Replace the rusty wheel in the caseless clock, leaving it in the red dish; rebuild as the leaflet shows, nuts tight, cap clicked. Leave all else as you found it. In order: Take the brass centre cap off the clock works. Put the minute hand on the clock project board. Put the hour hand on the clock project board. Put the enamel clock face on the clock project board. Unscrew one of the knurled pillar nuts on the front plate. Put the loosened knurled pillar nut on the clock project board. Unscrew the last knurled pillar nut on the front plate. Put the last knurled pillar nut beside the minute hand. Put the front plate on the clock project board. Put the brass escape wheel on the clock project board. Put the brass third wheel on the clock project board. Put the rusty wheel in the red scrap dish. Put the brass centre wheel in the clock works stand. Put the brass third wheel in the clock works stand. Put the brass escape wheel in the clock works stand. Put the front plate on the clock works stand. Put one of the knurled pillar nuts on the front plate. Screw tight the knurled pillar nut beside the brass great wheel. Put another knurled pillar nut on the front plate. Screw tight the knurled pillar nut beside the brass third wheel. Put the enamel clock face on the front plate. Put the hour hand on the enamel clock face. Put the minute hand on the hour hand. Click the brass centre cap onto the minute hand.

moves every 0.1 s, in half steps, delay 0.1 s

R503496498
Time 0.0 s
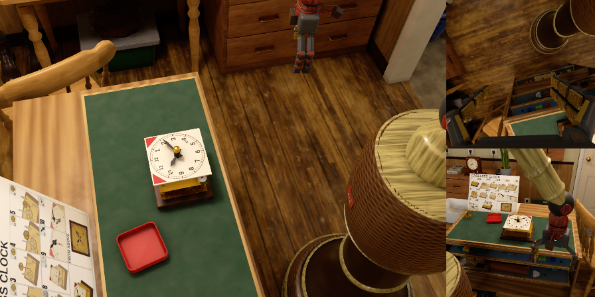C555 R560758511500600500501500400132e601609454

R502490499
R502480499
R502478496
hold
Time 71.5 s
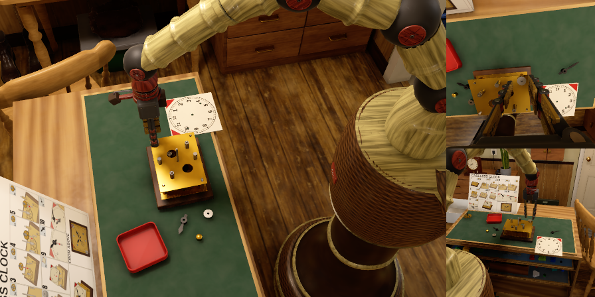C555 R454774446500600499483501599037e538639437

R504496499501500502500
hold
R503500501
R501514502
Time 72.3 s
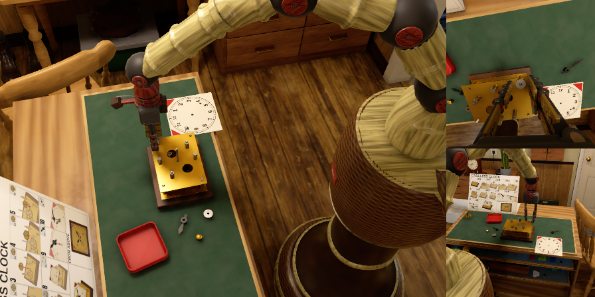C555 R454780446500600499486501599037e536642438

hold
hold
hold
hold
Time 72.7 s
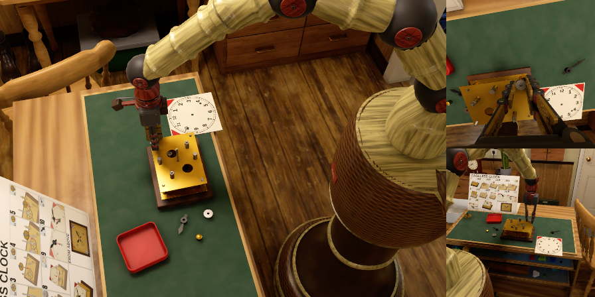C555 R455781446499600499486500599024e536643438

hold
R504496502500450500490
R504496502500402500500
R504496502500380500500
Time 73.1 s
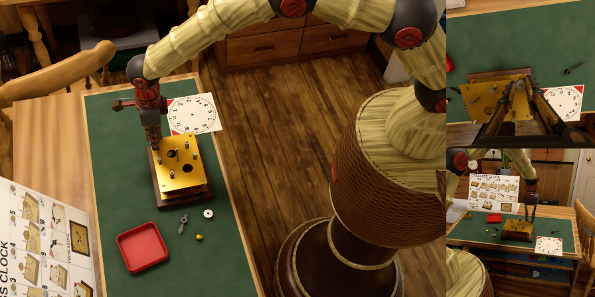C555 R455781446499600499473500596023e536643438

R504496502500380500500
R504496502500380500500
R504496502498378501500
R504496502498378501500
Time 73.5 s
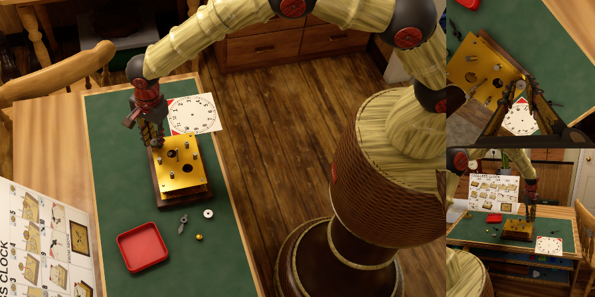C555 R455781446500600500409500541023e536643438

R504496502501380502500
R503496501501380502500
R503496501500378500500
R503496501500378500500
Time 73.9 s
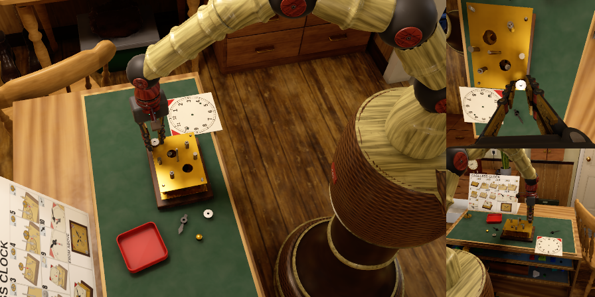C555 R455781447499600500411499454023e536642438

R503496501500380500500
R503496501500380500500
R503496501500380500500
R503496501500380500500
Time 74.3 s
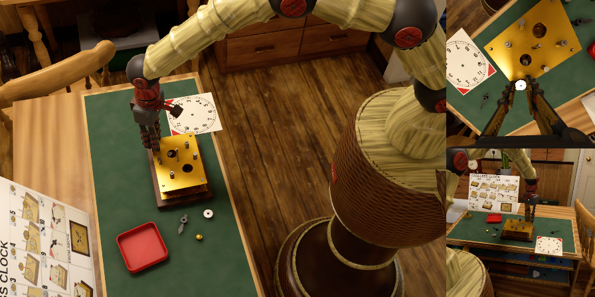C555 R454781447499600500479500402023e536642438

R503496501500378500500
R503496501500378500500
R504496499500380500500
R506494501500380500500
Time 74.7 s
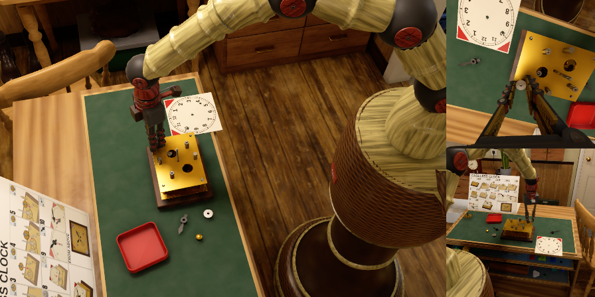C555 R454781447499600500563500422023e536643438

R506494501500378500500
R506494501500378500500
R506494501500380500500
R506494501500380500500
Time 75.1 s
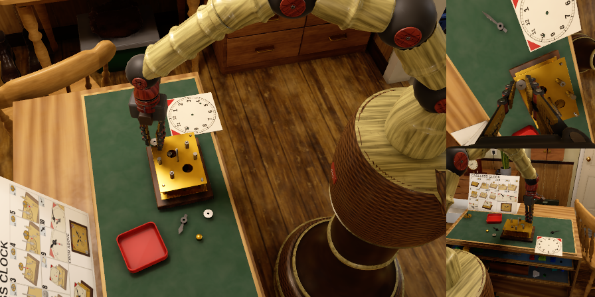C555 R454781446499600500600501500023e536642438

R506494501500378500510
R506494501500378500509
R504494502498396501500
R504494502498478501500
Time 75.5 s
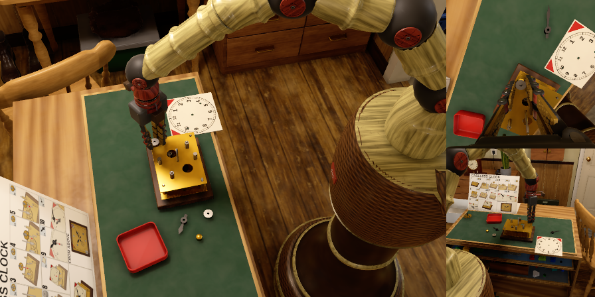C555 R454781446500600500563500577023e536642438

R504494502500566500500
R501496502500612500500
R500498500500622500500
R500498500500622500500
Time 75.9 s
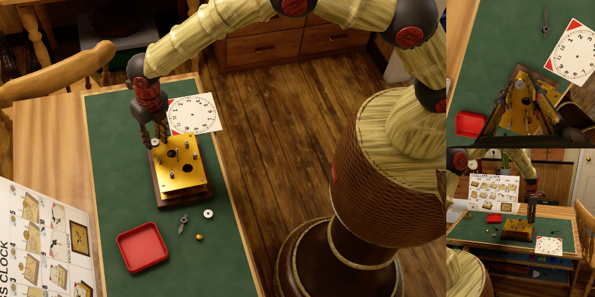C555 R455780447499600499580501560032e537642438

R501496502500622500500
R503496501500622500500
R503496501500622500500
R503496501499620498500
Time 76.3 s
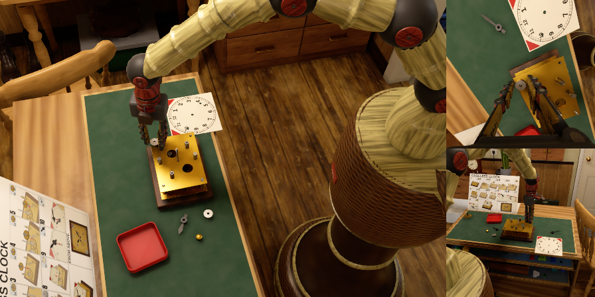C555 R454780447499600499597501474032e537642438

R501496502499620498500
R501498502500622500500
R503498501502622499500
R504496499500620500500
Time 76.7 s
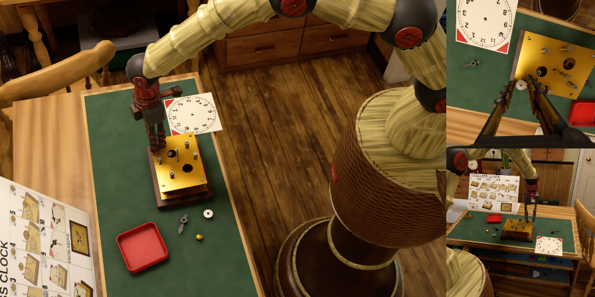C555 R454780447499600499541500409032e536642438

R503496501500620500500
R506496501500622500500
R503496501500622500500
R503496501500622500500
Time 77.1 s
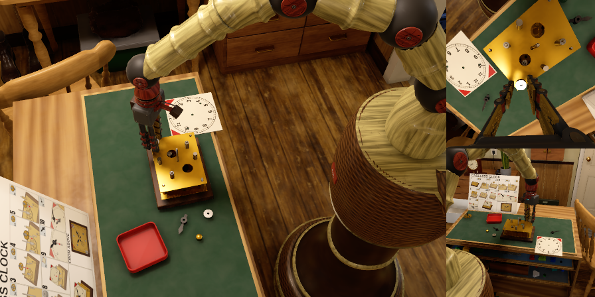C555 R455780447499600500455500411032e536642438

R503496501500620500500
R503496501498620501500
R502496499498622501500
R503498501500622500500
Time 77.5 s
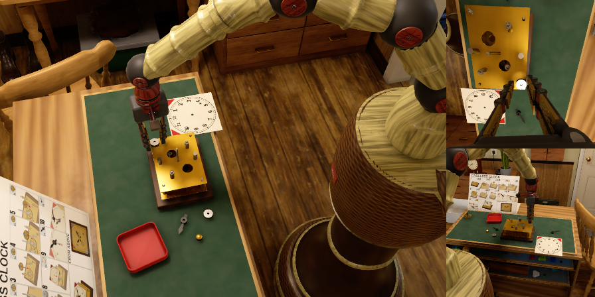C555 R455780447499600500402499479032e537642438

R502498499500620500500
R502496499500620500500
R502496499500622500484
R503496501500622500500
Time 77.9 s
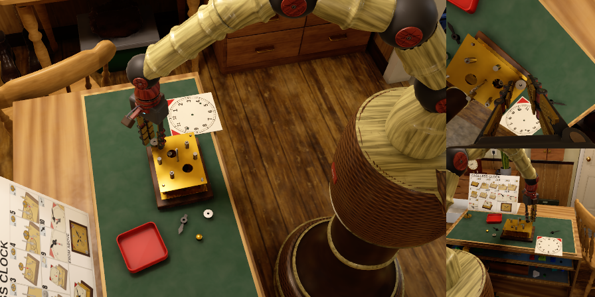C555 R455781447499600500422500563032e536642438

R503496501500604500500
R503496501500522500500
R503496501500434500500
R503496501500388500500
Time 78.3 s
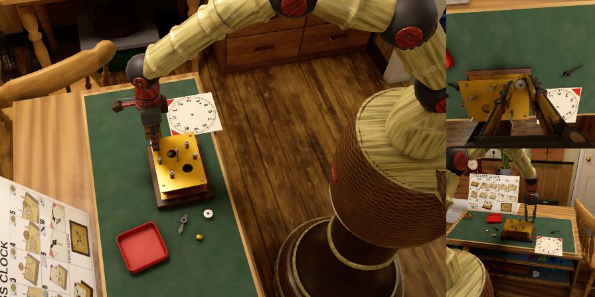C555 R455780447499600500472500596031e536642438

R503496501498380501500
R504496502498378501500
R503496501500378500500
R503496501500378500500
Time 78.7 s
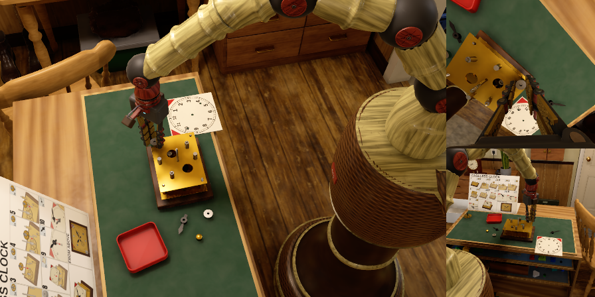C555 R455780446499600499409500542023e537642438

R503496501500378500490
R503496501500380500500
R503496501500380500500
R503496501498378501500
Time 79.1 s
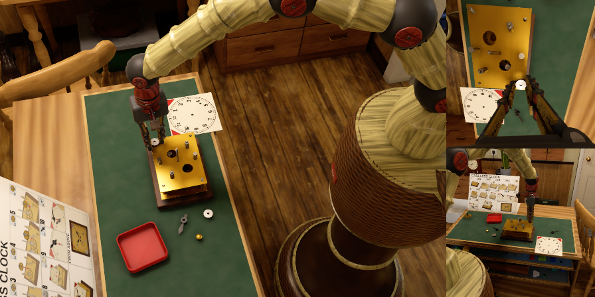C555 R454780447500600500410500456023e536642438

R503496501498378501500
R506496501498378501500
R506496501501378502500
R506496501500380500500
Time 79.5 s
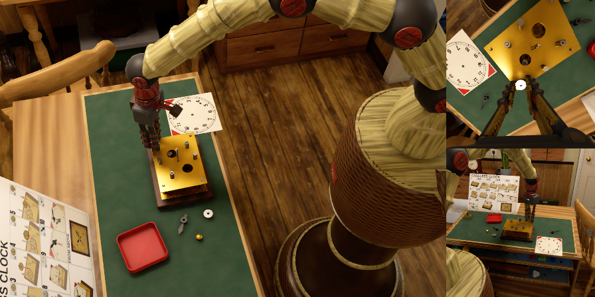C555 R454780447500600500478499402023e536642438

R506496501500380500500
R506496501500378500500
R506496501500378500500
R506496501500378500500
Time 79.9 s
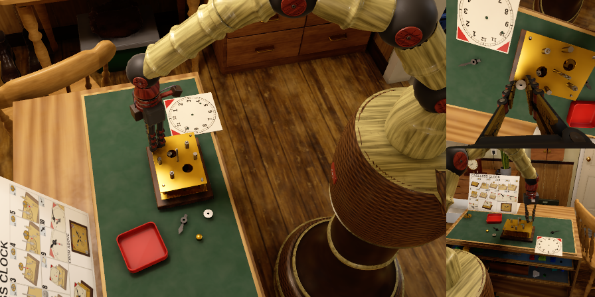C555 R454780447499600499562500422023e537642438

R506496501500378500500
R506496501500380500500
R504496502501380502500
R504496502501378502500
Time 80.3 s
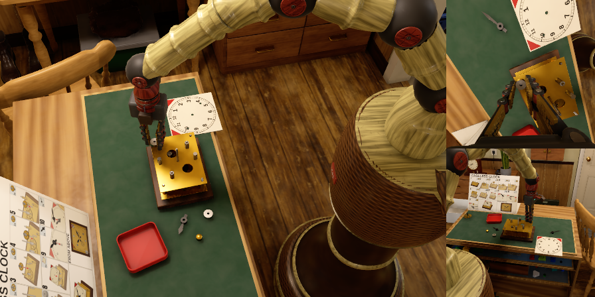C555 R454780446499600499600501499023e537642438

R504496502501378502510
R504496502501378502509
R504496502500386500500
R504496502500428500500
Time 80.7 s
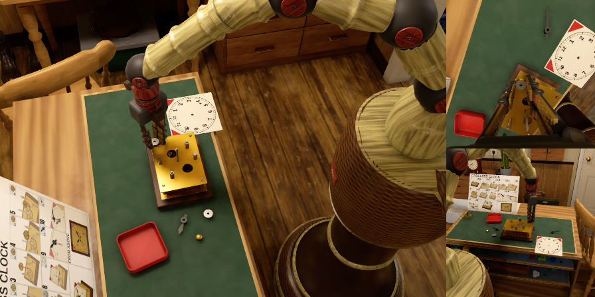C555 R454780446500600500563501577023e537642438

Re485498503
hold
hold
R503498501500500500500
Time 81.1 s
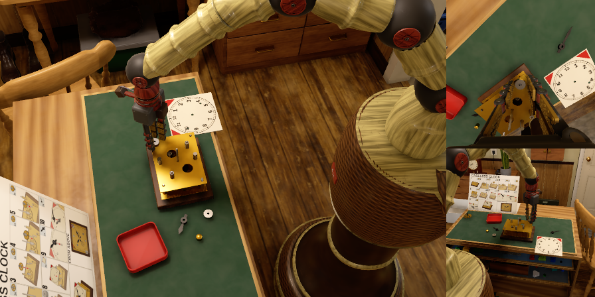C555 R455780447500600500536500593032e536642438

hold
hold
R503496501500550500500
R500496500500598500500
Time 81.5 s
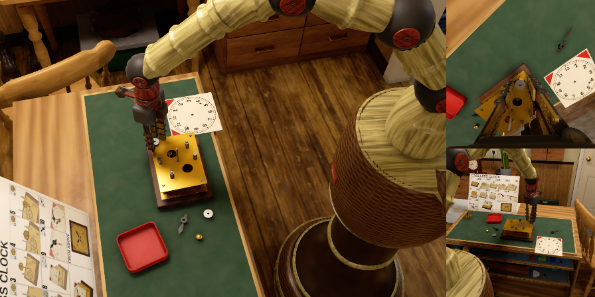C555 R455780447500600500539500592032e536642438

R500496500500620500500
R503496501500622500500
R503496501500622500500
R503496501500620500500
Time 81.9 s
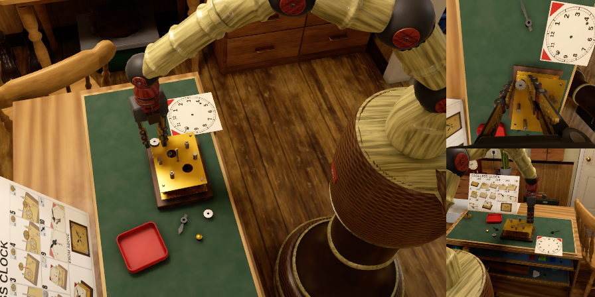C555 R454780447500600499596501529032e536642438

R503498501500620500500
R503498501500622500500
R501496502500622500500
R501496502500620500500
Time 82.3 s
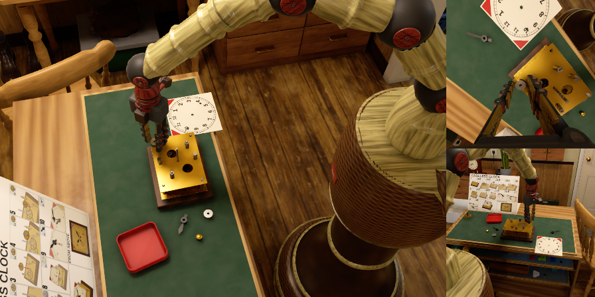C555 R454780447499600499583500444032e536642438

R503496501500620500500
R506498501499622498500
R503496501499622498500
R503496501500622500500
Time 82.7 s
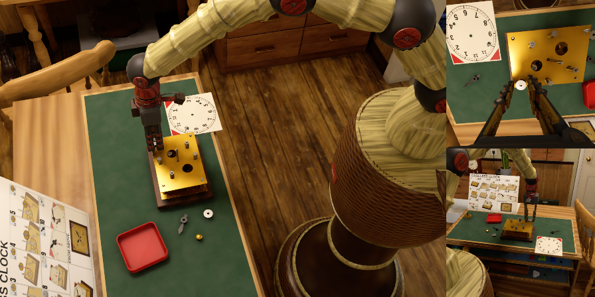C555 R455780447499600499508499400032e536641438

R503496501500620500500
R504498499500620500500
R503496501500622500500
R503496501500622500500
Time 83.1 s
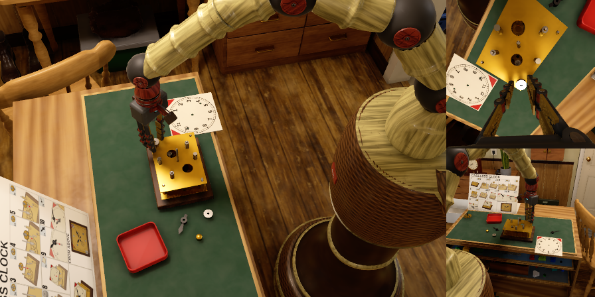C555 R455780447499600500428499431032e536641438

R503496501499622498500
R503498501499620498500
R503498501500620500500
R503496501500622500500
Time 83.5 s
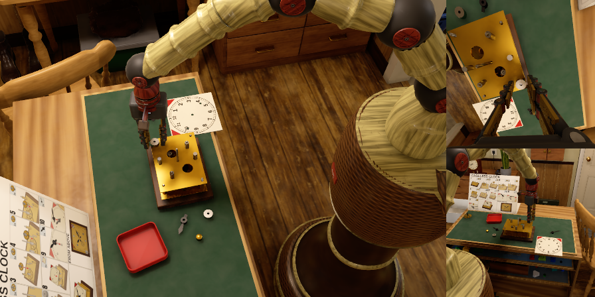C555 R455780447500600499401500512032e536642438

R502496499500622500500
R502496499500620500484
R502496499500620500500
R503496501500606500500
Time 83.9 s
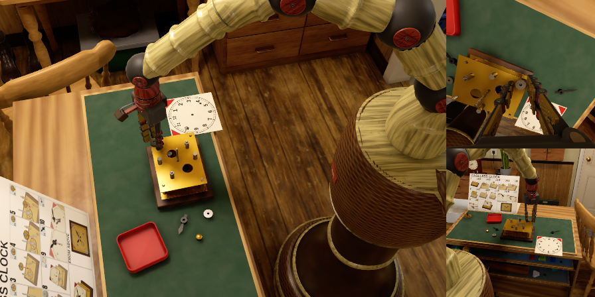C555 R455780447500600499447500585032e536642438

R503496501500522500500
R503496501501432502500
R503496501501388502500
R503496501500378500500
